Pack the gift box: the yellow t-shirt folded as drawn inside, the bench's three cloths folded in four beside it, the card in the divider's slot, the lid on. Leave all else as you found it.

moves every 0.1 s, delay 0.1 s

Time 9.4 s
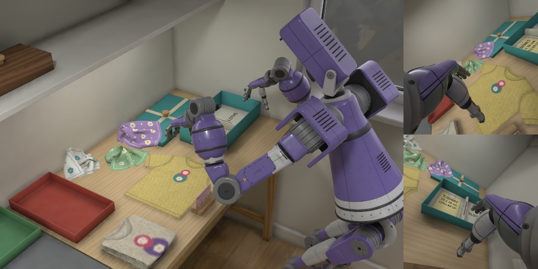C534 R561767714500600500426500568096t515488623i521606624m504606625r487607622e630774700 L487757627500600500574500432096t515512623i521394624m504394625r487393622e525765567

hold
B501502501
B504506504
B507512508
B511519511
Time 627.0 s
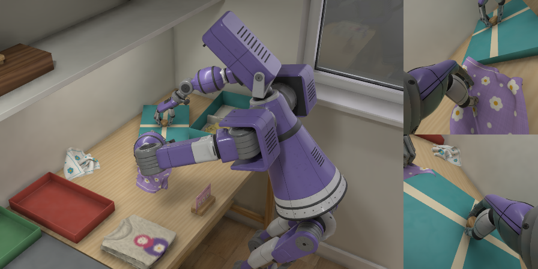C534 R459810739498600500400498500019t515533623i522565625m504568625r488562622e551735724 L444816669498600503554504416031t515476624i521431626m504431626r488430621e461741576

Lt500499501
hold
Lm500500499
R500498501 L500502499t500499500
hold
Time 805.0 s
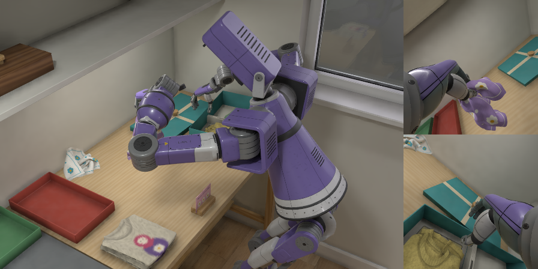C534 R502791743498600500410498543056t515511625i521582625m504583625r488582622e597719731 L450745657486598514570520432000t516461625i522448626m508451626r487453622e458724562

R500505500t500507500i500493500m500493500r500493500e497497501
R500507500t500511500i500488500m500488500r500488500
R500508500t500511500i500488500m500488500r500488500
R501510500t500511500i500489500m500488500r500489500
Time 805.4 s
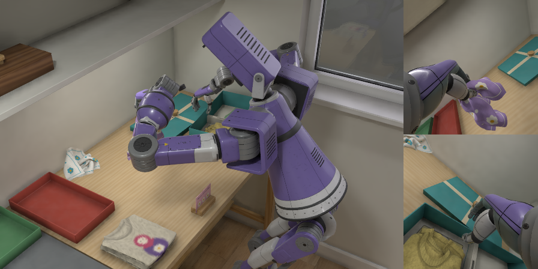C534 R502793743498600500410498543039t515519625i521573625m504574625r488573622e596719731 L449745657486598514570520432000t516461625i522448626m508451626r487453622e458725562

R501511500t500508500i500496500m500495500r500494500
R500510500t500504500i500497500m500496500
R500510500t500501499m500499500
R500510500501499500500t501506498i500496499m500497499
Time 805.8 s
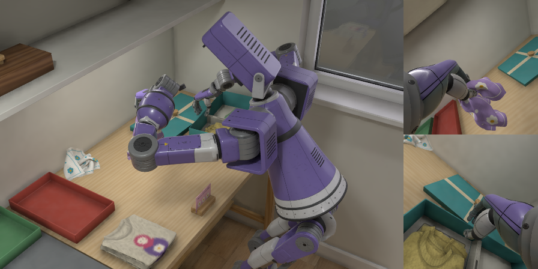C534 R503797743498600500410498543023t515528625i521566625m504566625r488565622e595720731 L450745657486598514570520432000t516461625i522448626m508451626r487453622e458724563

R500510499t500501500i500501500m500499500
R500508499500500500500t500506499i500498500m500499500
R500505500t500509498i500496499m500498499
Rt500498500i500500501m500501500
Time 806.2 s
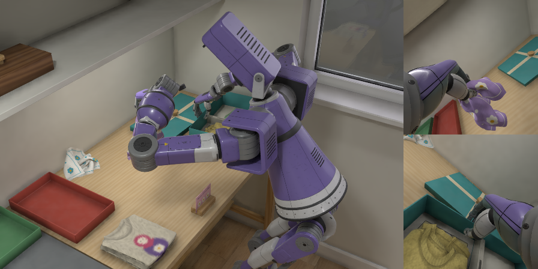C534 R503801742499600501410498543016t515532623i521563625m504564625r488565622e594721732 L450745657486598514570520432000t516461625i522448626m508451626r487453622e458724563

Ri500502501
hold
hold
Rt500499501
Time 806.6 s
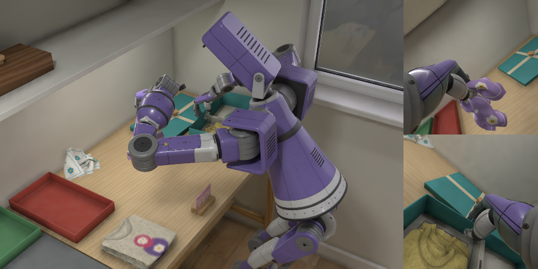C534 R503801742498600501410498543020t515529624i521564626m504565625r488565622e593721732 L450745657486598514570520432000t516461625i522448626m508451626r487453622e458724563

hold
Ri500499500r500499500
Rt500505500i500494500m500495500r500494500
Rt500506500
Ri500494500m500495500r500494500
Rt500505500i500494500m500495500r500494500
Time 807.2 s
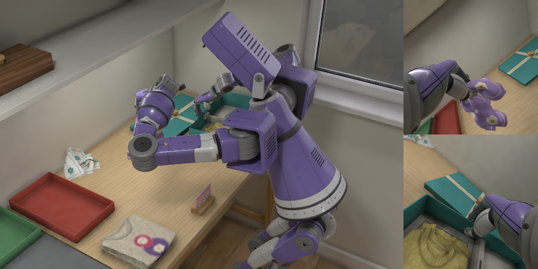C534 R503801742498600501410498543013t515532625i521560626m504561625r488561622e593721732 L450745657486598514570520432000t516461625i522448626m508451626r487453622e458724563

Rt500505500i500499499m500495500r500494500
Rt500505500i500500499m500495500r500500499
R501501500t500505500m500495500
Rt500505500m500500499
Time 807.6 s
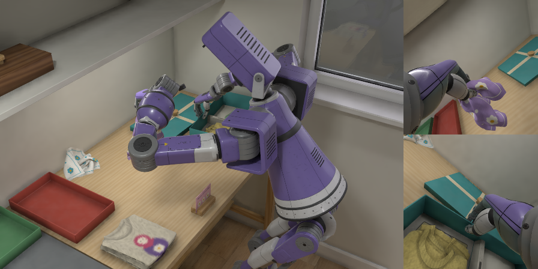C534 R502801742498600501410498543003t515539625i521558625m504556626r488557622e593721732 L449745657486598514570520432000t516461625i522448626m508451626r487453622e458724562

Rt500507497i500495499m500497498r500499500
Rt502518491i499489496m500494496r500498499
Rt503527485i499483493m501489495r500496499
Rt504527486m501489495
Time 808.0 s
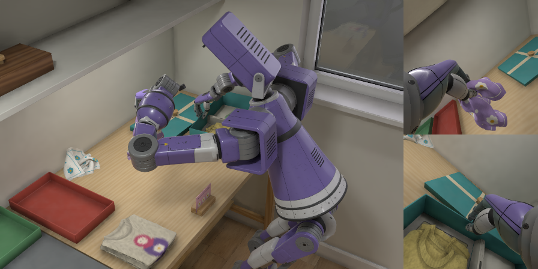C534 R503801742498600501410498543000t515543623i521556625m504556625r488557621e593721732 L450745657486598514570520432000t516461625i522448626m508451626r487453622e458724563

Ri499484493
Rr501496499
Rt503526486
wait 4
R500499500500501500500
R499499500
R497499500500502500500
R496499500500503500500
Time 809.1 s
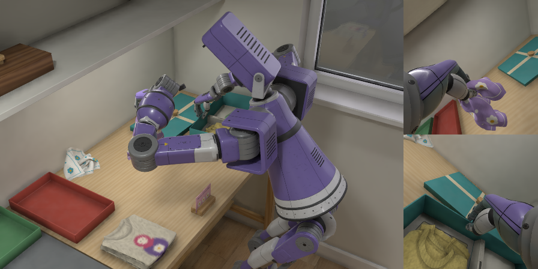C534 R503801743499600501410498543000t516543623i522555625m504555625r488556621e593721732 L450745657486598514570520432000t516461625i522448626m508451626r487453622e458724563

R496499501500503500500
R497499501500503500500
R496499501500504500500
R496499500500504500500r500495498
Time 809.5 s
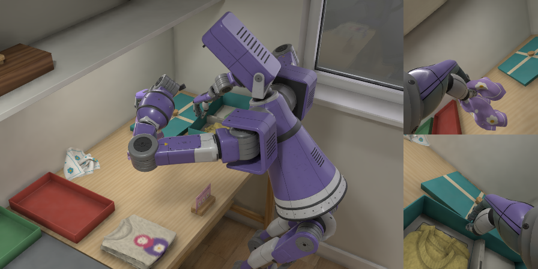C534 R501801743499600501411498546000t516542623i522554624m504555625r488556621e592721732 L450745657486598514570520432000t516461625i522448626m508451626r487453622e458724563

R496499500500503500500
R497500500500503500500
R496499501500503500500
R497499501500503500500
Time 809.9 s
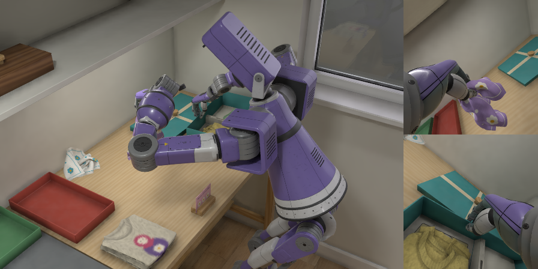C534 R500801743499600501413498550000t515542623i522554624m504555625r488556622e590722732 L450745657486598514570520432000t516461625i522448626m508451626r487453622e458724563

R497500500500503500500
R498500500
hold
Rt504527486i498487494m500491496r501494497
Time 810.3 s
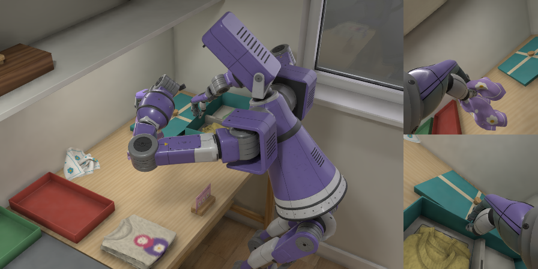C534 R499801743499600501415498553000t515542623i522554624m504555625r488557622e588722732 L450745657486598514570520432000t516461625i522448626m508451626r487453622e458724563

hold
hold
hold
R500499500500501500500
hold
hold
hold
hold
hold
hold
hold
hold
hold
hold
hold
hold
Rt505526487
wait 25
Rm501492497r500493496
hold
hold
hold
hold
hold
hold
hold
hold
hold
hold
hold
hold
hold
hold
Rt505525488m500491496
hold
hold
hold
hold
hold
hold
hold
hold
R500500500500502500500
R500500500500503500500
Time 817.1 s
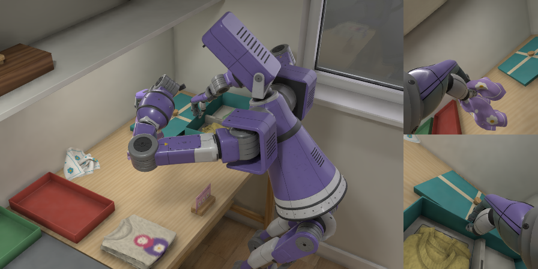C534 R498801743499600501415498553000t515542623i520554624m504555626r487557621e588722732 L450745657486598514570520432000t516461625i522448626m508451626r487453622e458724563

R500499500500504500500
R500499501500504500500
R501499501500505500500
R501499501500505500500
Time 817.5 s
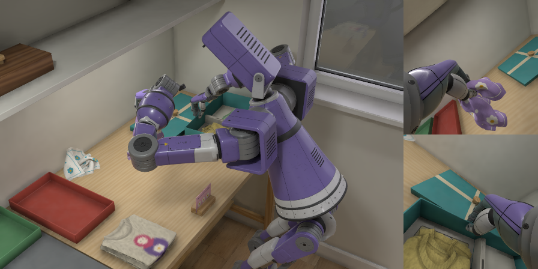C534 R498801744499600501418498557000t515541623i520553624m504555626r487557621e588722732 L450745657486598514570520432000t516461625i522448626m508451626r487453622e458724563

R500499500500505500500
R500499500500505500500
R500500500500505500500
R500500500500505500500
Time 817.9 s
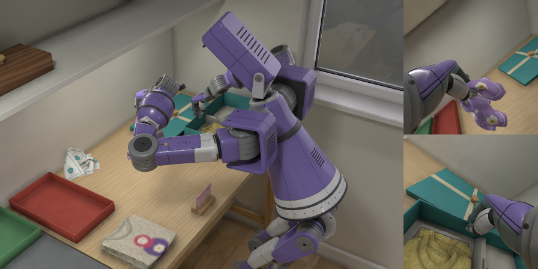C534 R499801744499600501422498562000t514541624i520553624m504555626r487558621e588722732 L450745657486598514570520432000t516461625i522448626m508451626r487453622e458724563

hold
R500500500500503500500
hold
hold
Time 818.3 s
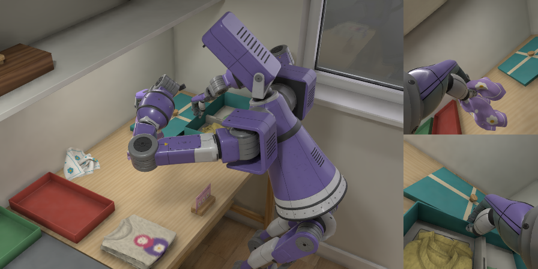C534 R499801744499600501424498565000t514541624i520552624m504555626r487558621e587723732 L450745657486598514570520432000t516461625i522448626m508451626r487453622e458724563

hold
Rt507527488i500489495r502492496
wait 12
Rt507527486i498490495
hold
hold
hold
hold
Rt506522490i500492496m500493496r500494497
Rt502508497i500497499m500497499r500498499
Rt500499500i500501500m500501500r500501500
Rt500499500
Rt500499500i500502500m500502500r500502500
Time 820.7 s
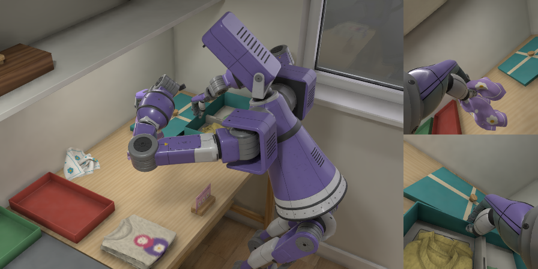C534 R499801744499600501424498565000t514540624i521553624m504556626r487559621e587723732 L450745657486598514570520432000t516461625i522448626m508451626r487453622e458724563

Rt501498500i500502500m500502500r500502500
Rt501494500i500505500m500506500r500505500
Rt501488500i500512501m500510500r500510500
Rt500484500i500518501m500513499r500511501
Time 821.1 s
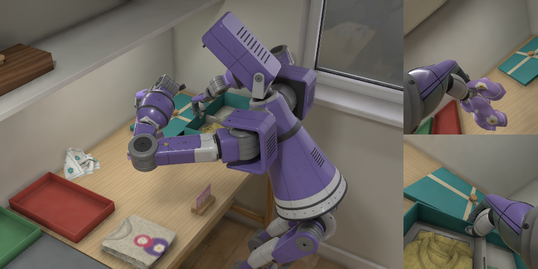C534 R499801744499600501425498566006t515537624i520556624m504560626r488563621e587723732 L450745657486598514570520432000t516461625i522448626m508451626r487453622e458724563

Rt500486500m500511499r500512501
Rm500507500r500507500
Rr500502500
Rr500499500
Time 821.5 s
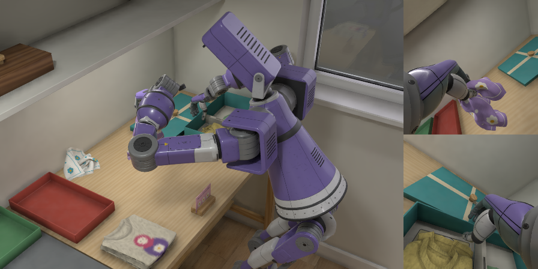C534 R499801744499600501425498566038t515520624i520574625m504573625r488576622e587723732 L450745657486598514570520432000t516461625i522448626m508451626r487453622e458724563

Rr500498500
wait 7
R500487500500497500500t500496501i501504501m500504500r500504500
R500474499500493500500
R501467498501489501500t500497500i500503500 L501499500
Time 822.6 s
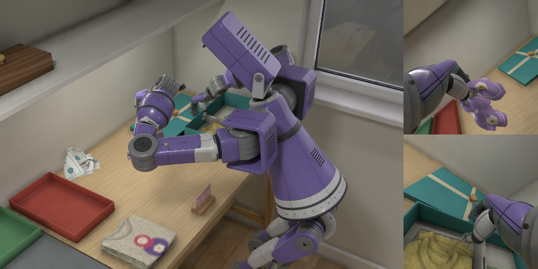C534 R499800744499600501424498565042t515518624i521575625m504575626r488576622e588722732 L449745657486598514570520432000t516461625i522448626m508451626r487453622e458724563

R502468495501486501500e517489498
R502471490501485502500e516489498
R502474485501484503500
R502481481501484503500
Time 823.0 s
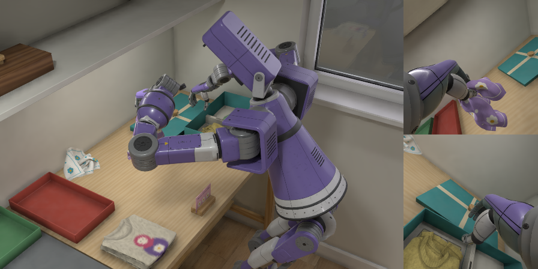C534 R499786742496600502413496549048t515515624i521578625m504578626r488579621e595717731 L450744657486598514570520432000t516461625i522448626m508451626r487453622e458724563

R501482479501484503500
R500486477501484503500
R499488477501484503500
R498489477500484504500
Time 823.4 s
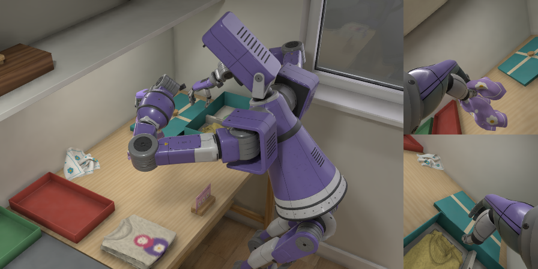C534 R499780734492600503405492531048t515515624i521578625m504578626r488579621e600717730 L450745657486598514570520432000t516461625i522448626m508451626r487453622e458724563

R496490477499484504500
R495491477500484504500
R494492476500484504500
R493494477500486504500
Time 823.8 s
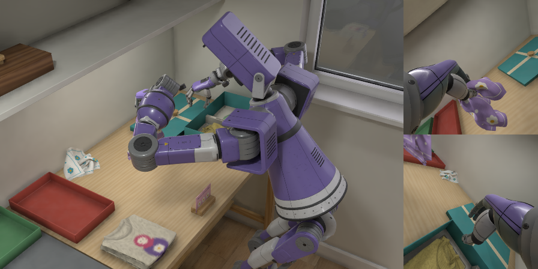C534 R498774723485599501401485505048t515515624i521578625m504578626r488579621e602717730 L450745657486598514570520432000t516461625i522448626m508451626r487453622e458724563

R493496479499487504500
R494498482499490503500
R495499487500493502500
R497500493500496501500
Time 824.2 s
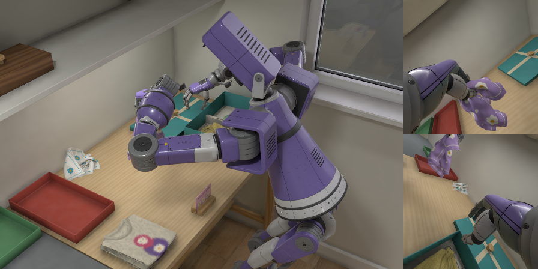C534 R495772714480598497403480487048t515515624i521578625m504578626r488579621e600717730 L450745657486598514570520432000t516461625i522448626m508451626r487453622e458724563

hold
hold
hold
hold
hold
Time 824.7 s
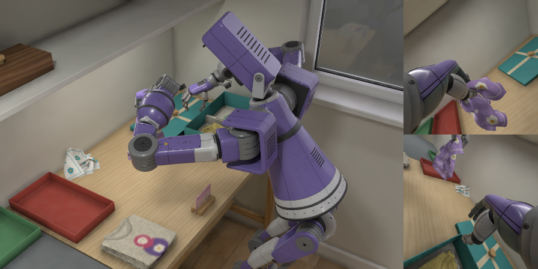C534 R494772713479598497404479483048t515515624i521578625m504578626r488579621e599717731 L450745657486598514570520432000t516461625i522448626m508451626r487453622e458724563

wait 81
L501501499500501500500
L503502497500502500500
L505503495499503500500
L507503494499504499500
L507504494499505499500e502498491
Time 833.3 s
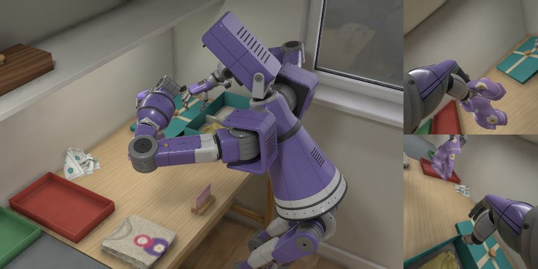C534 R494772713479598497404479483048t515515624i521578625m504578626r488579621e599717731 L451745656486598514569520430000t516461625i522448626m508451626r487453622e458725561

L507505494499506499500
L508505494498505499500
L508506494498505498500
L508505494499505499500
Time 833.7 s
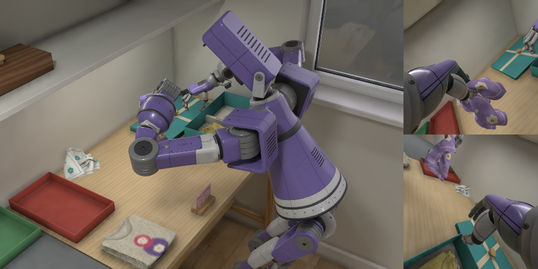C534 R494773713479598497404479483048t515515624i521578625m504578626r488579621e599716731 L455748653489599513563517424000t516461625i522448626m508451626r487453622e459725557

L507506494499505499500
L506506495499505499500
L507506495498505498500
L507506495498506498500
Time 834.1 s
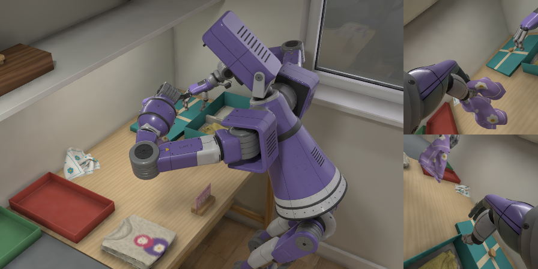C534 R494772713479598497404479483048t515515624i521578625m504578626r488579621e599716731 L458750651491599512558515420000t516461625i521448626m508451626r487453622e460726554

L507506495499506499500
L507506495499505499500
L507506495499505499500
L506507496498505499500
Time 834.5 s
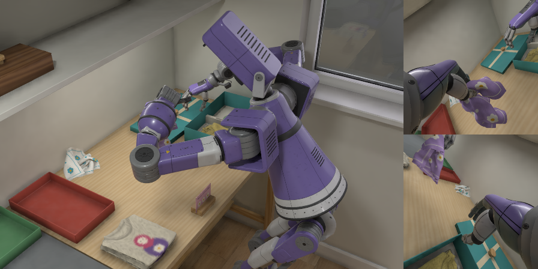C534 R494772713479598497404479483048t515515624i521578625m504578626r488579621e599716731 L461752649494599511551512415000t516461625i522448626m508451626r487453622e460727552

L506507496498505499500
L507507496499505499500
L507506496499506499500
L507507496499506499500
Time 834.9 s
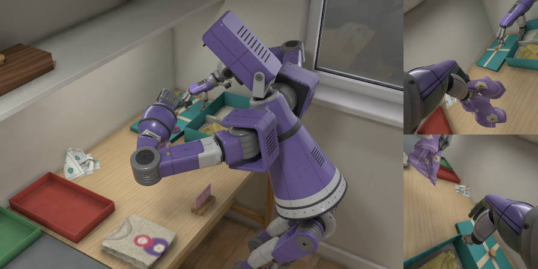C534 R494772713479598497404479483048t515515624i521578625m504578626r488579621e599716731 L464755647496599509545510411000t516461625i521448626m508451626r487453622e461728549

L507507496499505500500
L508507495499505500500
L508506496499505500500
L507507496499506499500
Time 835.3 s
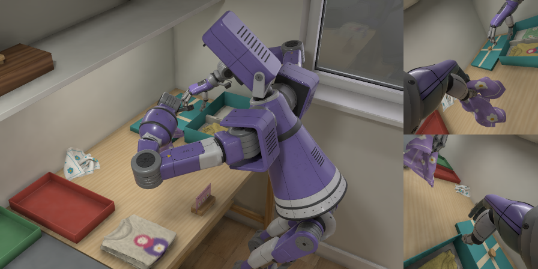C534 R494772713479598497404479483048t515515624i521578625m504578626r488579621e599716731 L466758646497600508539509408000t516461625i522448626m508451626r487453622e462729547

L507508497499506499500
L506509497499505500500
L507510497499505500500
L506510498499505500500
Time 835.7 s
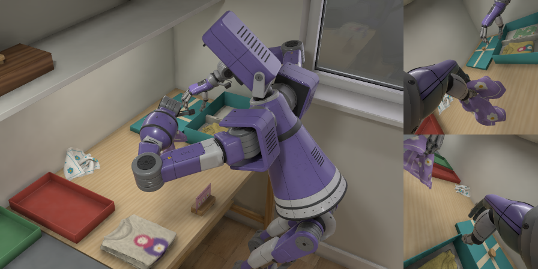C534 R494772713479598497404479483048t515515624i521578625m504578626r488579621e599716731 L469761644498600507532507405000t516461625i522449626m508451626r487453622e463730545

L505511498499505499500
L503512499499506499500
L502514501499505499500
L498519505499504500500e500506503
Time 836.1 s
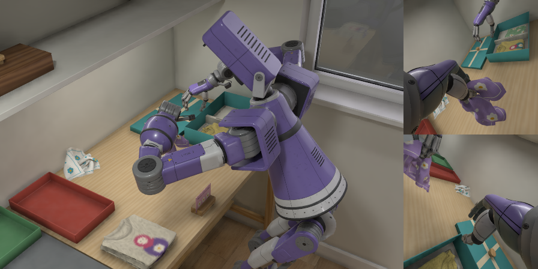C534 R494772713479598497404479483048t515515624i521578625m504578626r488579621e599716731 L472766643499600506523506403000t516461625i521449626m508451626r487453622e463732544

L495525511500503500500e499509508
L487533520500502500500i497521490e498514516
L481539528500502500500
L477542532
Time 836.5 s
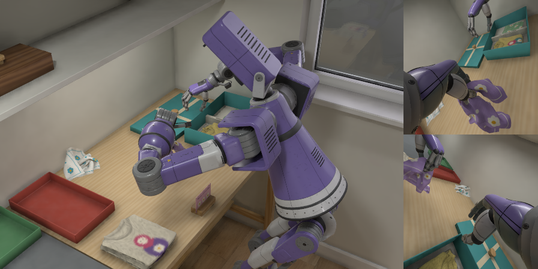C534 R494772713479598497404479483048t515515624i521578625m504578626r488579621e599716731 L468778649500600505519505402000t515461625i522450626m508451626r487453622e463736548

R500500500 L478542534500501500500
L479540533501501501500
L480538532
L481536531
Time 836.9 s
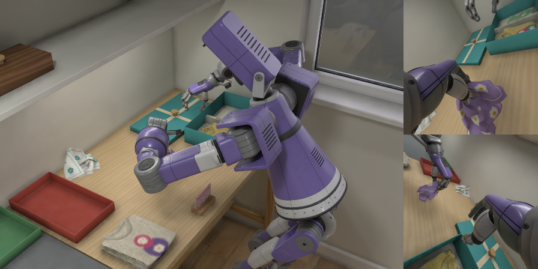C534 R494772713479598497404479483048t515515624i521578625m504578626r488579621e599716731 L460793661500600505517505402000t515461625i522451625m508451626r487453622e463745560

L482534531
L482531530500500500500
L483528528499500500500e505506535
L486520522
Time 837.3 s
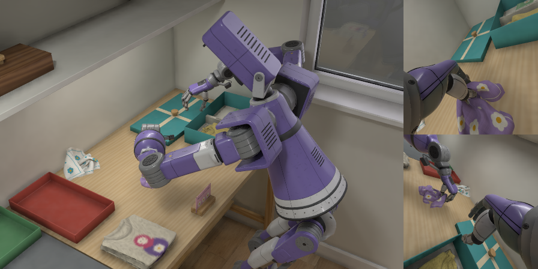C534 R494772713479598497404479483048t515515624i521578625m504578626r488579621e599716731 L452809675500600504517504402000t515461625i522451625m508451626r487453622e465751575

L489514516
L494507508500499501500
hold
hold
